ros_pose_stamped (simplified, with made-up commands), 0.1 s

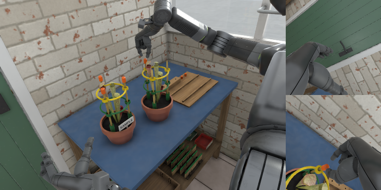R 590 -229 333, 0 0 -100, 99 -12 0, 12, tips 15 28 124, 15 66 126, 6 44 74, -10 40 66, -21 39 59. L 448 306 304, 81 -57 8, -58 -81 10, 96, tips 15 12 123, 21 -106 124, 4 -106 125, -13 -107 122, -28 -104 102. Base. Camera 73 434 679, 53 -63 -56, -80 -59 -9
right_pose: {position: {x: 0.5902, y: -0.2292, z: 0.3331}, orientation: {x: 0.749, y: 0.663, z: 0.001, w: 0.001}}
right_gripper: {position: 0.0121}
right_thumb: {thumb_x: 0.0149, thumb_y: 0.0277, thumb_z: 0.1243}
right_index: {index_x: 0.0155, index_y: 0.0660, index_z: 0.1259}
right_middle: {middle_x: 0.0065, middle_y: 0.0436, middle_z: 0.0739}
right_ring: {ring_x: -0.0099, ring_y: 0.0402, ring_z: 0.0658}
right_little: {little_x: -0.0214, little_y: 0.0390, little_z: 0.0595}
left_pose: {position: {x: 0.4480, y: 0.3056, z: 0.3042}, orientation: {x: 0.656, y: -0.173, z: 0.689, w: 0.257}}
left_gripper: {position: 0.0960}
left_thumb: {thumb_x: 0.0150, thumb_y: 0.0120, thumb_z: 0.1231}
left_index: {index_x: 0.0211, index_y: -0.1056, index_z: 0.1242}
left_middle: {middle_x: 0.0040, middle_y: -0.1062, middle_z: 0.1253}
left_ring: {ring_x: -0.0126, ring_y: -0.1069, ring_z: 0.1215}
left_little: {little_x: -0.0282, little_y: -0.1044, little_z: 0.1022}
base: {forward: 0.0000, left: 0.0000, turn_left: 0.000}

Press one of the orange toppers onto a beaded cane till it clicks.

right_pose: {position: {x: 0.5901, y: -0.2291, z: 0.3332}, orientation: {x: 0.749, y: 0.663, z: 0.001, w: 0.001}}
right_gripper: {position: 0.0130}
right_thumb: {thumb_x: 0.0151, thumb_y: 0.0268, thumb_z: 0.1243}
right_index: {index_x: 0.0153, index_y: 0.0669, index_z: 0.1259}
right_middle: {middle_x: 0.0065, middle_y: 0.0436, middle_z: 0.0733}
right_ring: {ring_x: -0.0100, ring_y: 0.0403, ring_z: 0.0654}
right_little: {little_x: -0.0210, little_y: 0.0391, little_z: 0.0588}
left_pose: {position: {x: 0.4479, y: 0.3057, z: 0.3041}, orientation: {x: 0.656, y: -0.173, z: 0.689, w: 0.257}}
